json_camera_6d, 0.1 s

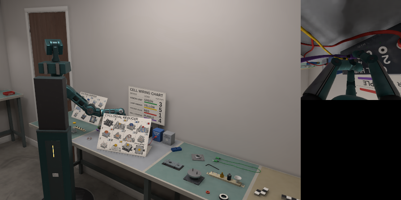R -124 297 2197, 67 60 43, 20 -71 68, 17, tips 0 22 125, 12 7 155, -12 7 154. Base. Camera 1805, 3 -96 -28
{"arm": {"position": [-0.124, 0.297, 2.197], "rotation": [-0.715, 0.370, 0.594, 0.198, -0.707, 0.679], "gripper": 0.017, "thumb": [0.000, 0.022, 0.125], "index": [0.012, 0.007, 0.155], "middle": [-0.012, 0.007, 0.154]}, "base": [0.000, 0.000, 0.000]}

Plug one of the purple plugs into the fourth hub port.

{"arm": {"position": [-0.124, 0.297, 2.199], "rotation": [-0.709, 0.376, 0.597, 0.204, -0.701, 0.683], "gripper": 0.002, "thumb": [0.000, 0.022, 0.124], "index": [0.000, 0.000, 0.149], "middle": [-0.001, 0.000, 0.148]}, "base": [0.000, 0.000, 0.000]}
